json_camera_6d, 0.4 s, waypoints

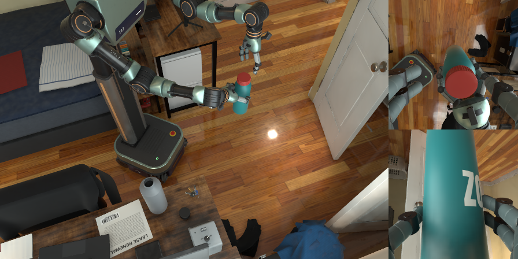R 218 -170 1361, 62 -16 77, -69 -59 43, 66, tips 0 -43 145, 12 40 146, -12 41 146. L 238 -281 1251, 6 58 81, 37 75 -55, 79, tips 0 49 145, 12 -48 147, -12 -48 147. Camera 1352, -5 -56 -83
{"right": {"position": [0.218, -0.170, 1.361], "rotation": [-0.382, 0.792, 0.477, -0.687, -0.589, 0.427], "gripper": 0.066, "thumb": [0.000, -0.043, 0.145], "index": [0.012, 0.040, 0.146], "middle": [-0.012, 0.041, 0.146]}, "left": {"position": [0.238, -0.281, 1.251], "rotation": [0.927, -0.333, 0.171, 0.370, 0.746, -0.554], "gripper": 0.079, "thumb": [0.000, 0.049, 0.145], "index": [0.012, -0.048, 0.147], "middle": [-0.012, -0.048, 0.147]}}

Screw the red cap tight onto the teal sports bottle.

{"right": {"position": [0.231, -0.190, 1.364], "rotation": [-0.384, 0.791, 0.476, -0.684, -0.590, 0.428], "gripper": 0.051, "thumb": [0.000, -0.015, 0.139], "index": [0.012, 0.017, 0.142], "middle": [-0.012, 0.018, 0.142]}, "left": {"position": [0.230, -0.274, 1.249], "rotation": [0.884, -0.411, 0.223, 0.465, 0.723, -0.511], "gripper": 0.080, "thumb": [0.000, 0.049, 0.145], "index": [0.012, -0.048, 0.147], "middle": [-0.012, -0.048, 0.147]}}
